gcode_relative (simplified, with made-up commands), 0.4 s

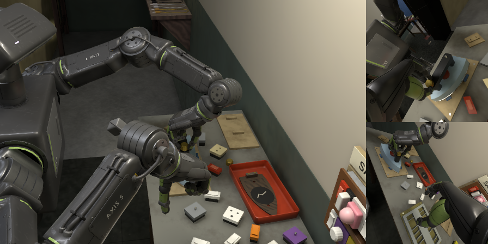R 378 -276 212, 0 0 -100, 82 57 0, 68, tips 15 5 125, 24 88 126, 6 88 126, -10 40 66, -21 39 59. L 436 16 125, -1 0 -100, 86 -51 -1, 15, tips 15 -31 124, 24 -61 126, 6 -61 125, -10 -43 56, -22 -41 51. Base. Camera 271 -856 782, 15 82 -55, 99 -16 3

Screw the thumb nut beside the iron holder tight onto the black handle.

T1 G91 G1 X0.2 Y0.3 Z0.0 A0.0 B0.0 C0.0 S68.2
T2 G91 G1 X0.1 Y1.4 Z0.0 A0.0 B-0.1 C-0.4 S0.7
